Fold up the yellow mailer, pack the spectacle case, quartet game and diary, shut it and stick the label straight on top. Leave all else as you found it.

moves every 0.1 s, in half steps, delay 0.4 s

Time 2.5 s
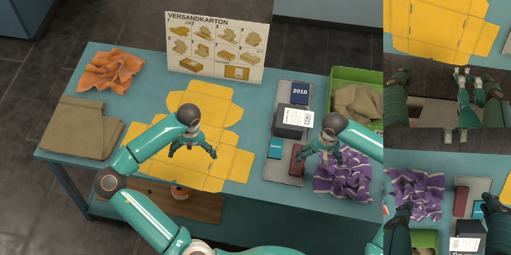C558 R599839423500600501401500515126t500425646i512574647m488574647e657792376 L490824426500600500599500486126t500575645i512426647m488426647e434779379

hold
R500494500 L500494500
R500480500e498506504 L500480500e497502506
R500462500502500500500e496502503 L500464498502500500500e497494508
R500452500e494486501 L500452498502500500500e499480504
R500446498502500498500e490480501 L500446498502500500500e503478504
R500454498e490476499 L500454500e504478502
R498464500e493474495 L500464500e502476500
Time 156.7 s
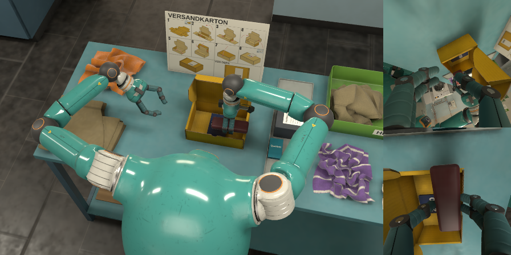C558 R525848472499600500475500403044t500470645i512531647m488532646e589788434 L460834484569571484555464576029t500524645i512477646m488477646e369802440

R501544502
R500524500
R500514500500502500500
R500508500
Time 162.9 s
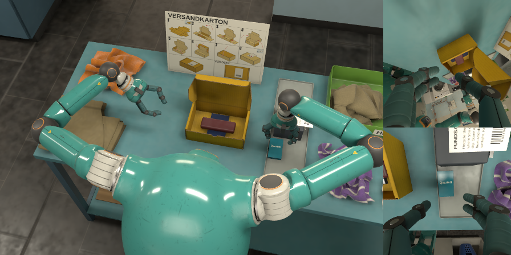C558 R571845451500600501598500478061t500460645i512538646m488539646e622778397 L460834484569571483555464576029t500524645i512477646m488477646e369802440

R499568512500500500500
R500544504
R500530500
R502520499
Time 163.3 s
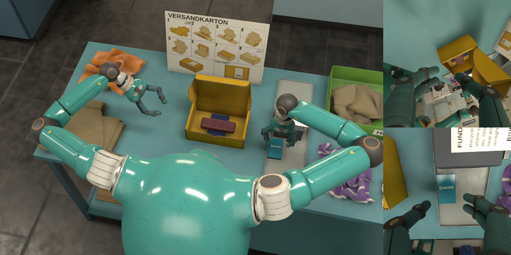C558 R571857454500600500598500478061t500460645i512538646m488539646e620785399 L460834484569571483555464576029t500524645i512477646m488477646e369802440

R510512497
R516504497
R522500496
R522500496
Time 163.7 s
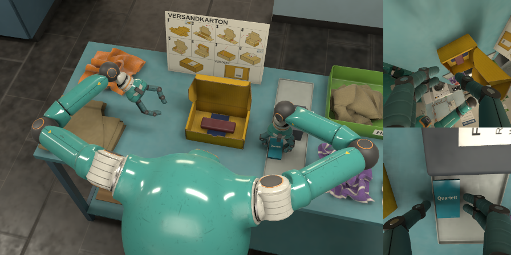C558 R570868455500600500598500478061t500460645i512538646m488539646e619791401 L460834484569571484555464576029t500524645i512477646m488477646e369802440

R518500496
R518500496
R512506497t500506500
R508510498
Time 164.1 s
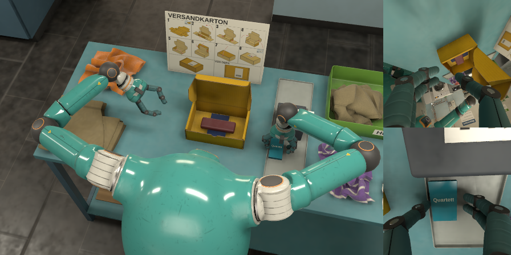C558 R574870455500600500598500478062t500459645i512538646m488539646e620791399 L460834484569571484555464576029t500524645i512477646m488477646e369802440

R506514499t500510500
R505516497t500511500
Rt500512500
Rt500512500
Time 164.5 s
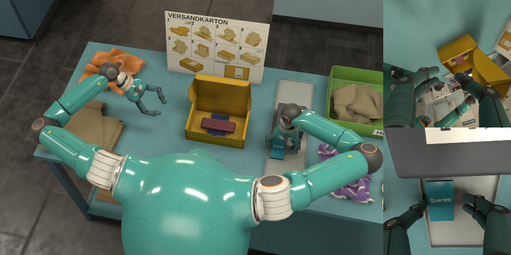C558 R576870454499600500598501479068t500454645i512538646m488539646e621790397 L459834484569571484555464576029t500524645i512477646m488477646e369802440

Rt500512500
Rt500513500
R510514497497502493500t500514500
R507506497
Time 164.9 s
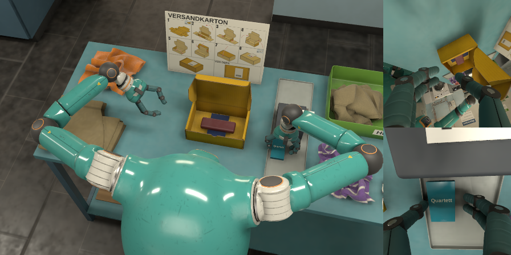C558 R576870454498600501598503479066t500455645i512538646m488539646e621791396 L459834484569571483555464576029t500524645i512477646m488477646e369802440

R504500498t500515500
R504496498
R504496498
R508498498
R513500498
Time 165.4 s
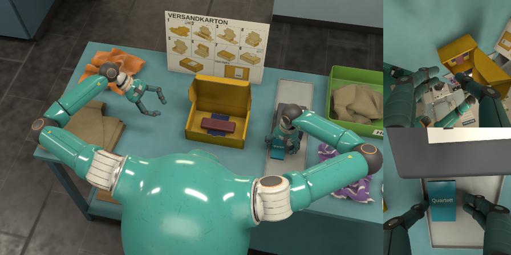C558 R575870454497600501598503478064t500457646i512538646m488539646e621791397 L459834484569571483555464576029t500524645i512477646m488477646e369802440

R516500497t500507499
R514502498t500506499
R510506497t500505498e502494499
R506510499
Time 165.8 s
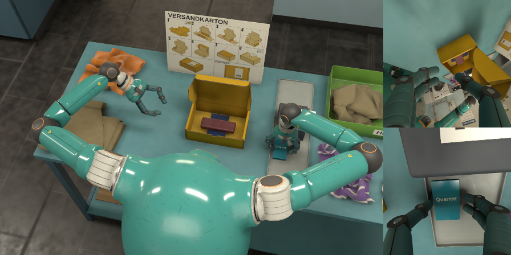C558 R575869454499600500598501478058t500464646i512538646m488539646e621790397 L460834484569571484555464576029t500524645i512477646m488477646e369802440

R506514499t500505499
R506516499t500504499
R506516499t500503500
Rt500502500
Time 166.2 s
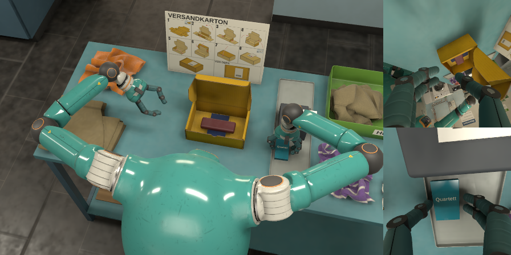C558 R577869454500600500598500478059t500463646i512538646m488539646e621789396 L460834484569571484555464576029t500524645i512477646m488477646e369802440

Rt500502501
Rt500501501
R505512497
R504500500498498496500t500500501
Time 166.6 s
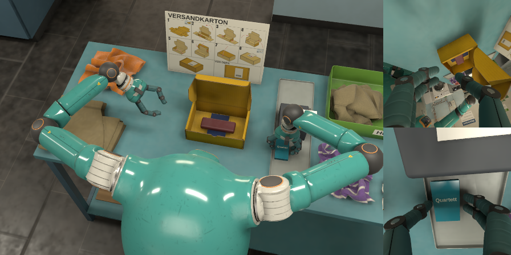C558 R577870454499600501598502479058t500463644i512538646m488539646e621790396 L459834484569571484555464576029t500524645i512477646m488477646e369802440

R501488502498496496500
R498486501498496496500t500500501
hold
Rt500498500
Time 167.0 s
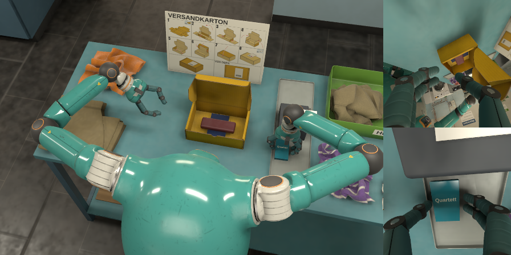C558 R577870454498600500598502479059t500462645i512538646m488539646e621790396 L459834484569571483555464576029t500524645i512477646m488477646e369802440

R503502501
R508504498
R512506497
R513504496
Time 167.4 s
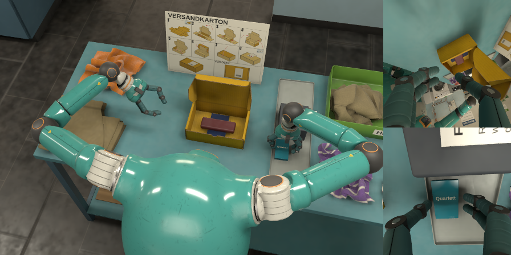C558 R577868454500600500598500481060t500462646i512538646m488539646e621789397 L460834484569571484555464576029t500524645i512477646m488477646e369802440

R516502497
R513502498
R508502498
hold
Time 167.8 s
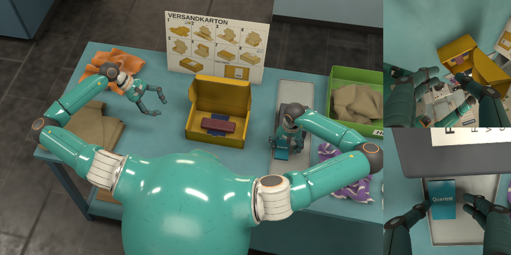C558 R579869453500600499598500481061t500460646i512538646m488539646e621789396 L460834484569571484555464576029t500524645i512477646m488477646e369802440

hold
hold
R497502499
R494504501502500499500
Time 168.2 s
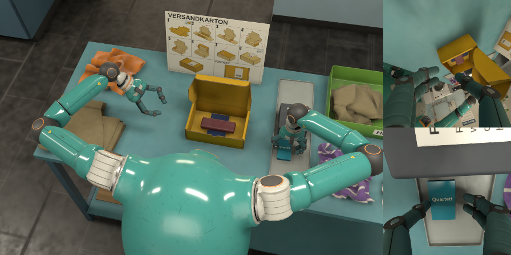C558 R581869453500600499598500481062t500460646i512538646m488539646e622788394 L460834484569571484555464576029t500524645i512477646m488477646e369802440

R494508501
R497512499
R500512500
R500510500
R500506500
R500506500
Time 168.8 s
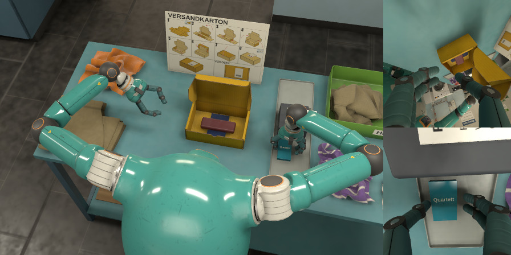C558 R580870453500600500598500481062t500460646i512538646m488539646e622789395 L460834484569571483555464576029t500524645i512477646m488477646e369802440

Rm500501501
Ri500501501
Rt500504500i500496501m500496501
Rt500512500i500489500m500488500
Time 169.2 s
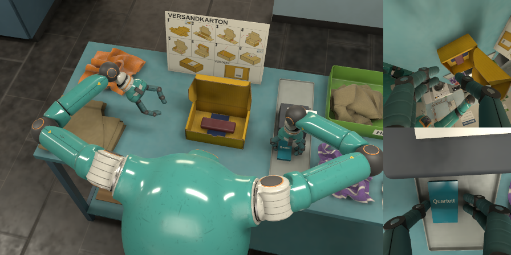C558 R580871453501600500598500481062t500460646i512538646m488539646e622789395 L460834484569571484555464576029t500524645i512477646m488477646e369802440

Rt500506500i500496500m500496500
Rt500511498i500490499m500490499
R497504499t500515496i500487498m500487498
hold
Rt500514496i500486497m500486497
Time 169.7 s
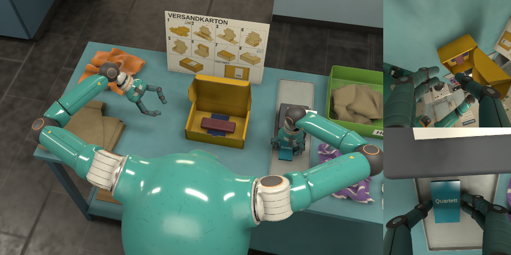C558 R581871453501600500598499481051t500466646i512534647m488534647e622789395 L460834484569571483555464576029t500524645i512477646m488477646e369802440

Ri500486497
hold
Rm500487498
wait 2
R498490501
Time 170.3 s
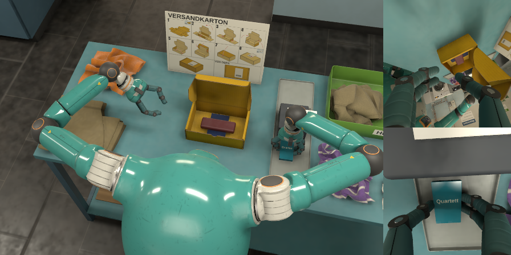C558 R581871453501600500598499481047t500468645i512532646m488532646e622789395 L460834484569571483555464576029t500524645i512477646m488477646e369802440

R497474499
R496452502
R494436501
R490428503
R488424503
R492434502498510501500
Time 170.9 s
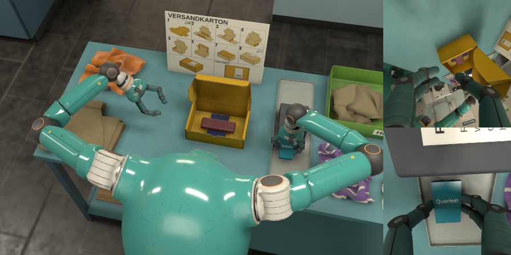C558 R580867453500600500598500481047t500468645i512532646m488532646e622788395 L460834484569571483555464576029t500524645i512477646m488477646e369802440

R496446502500522500500
R504470500499540498500
R512490497497558499500e502486495
R516498497498566501500
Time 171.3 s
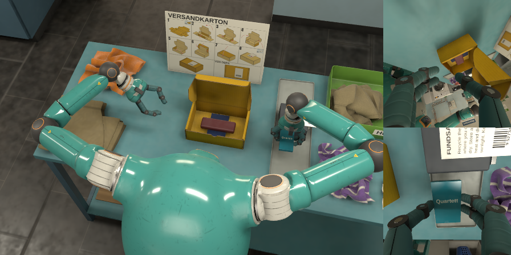C558 R578851454500600501598500480047t500468645i512532646m488532646e623781394 L460834484569571484555464576029t500524645i512477646m488477646e369802440

R516496497500566500500
R515498495500564500500
R514498498500564500500
R514498498499566498500
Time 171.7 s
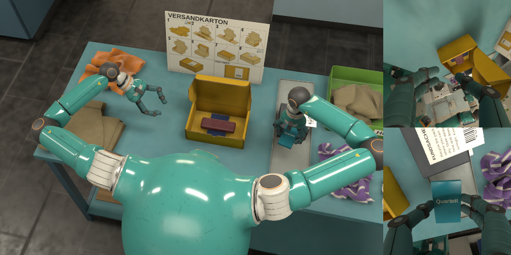C558 R580845453501600500585499447047t500468645i512532646m488532646e623777393 L460834484569571483555464576029t500524645i512477646m488477646e369802440

R516498497499566498500
R516498497500564500500
R510498497500562500500
R487500504500552500500
